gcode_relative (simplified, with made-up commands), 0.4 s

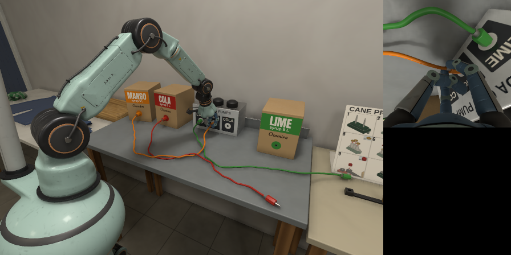R 617 -159 63, 35 -1 -94, 94 0 35, 17, tips 0 28 103, 7 1 146, -14 2 148. Base. Camera -274 -561 532, 78 45 -44, 49 -87 -2

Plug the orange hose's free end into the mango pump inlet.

G91 G1 X15.5 Y0.0 Z0.7
M100 (index) 22.3 17.2 13.9
M100 (base) -0.3 0.0 0.0
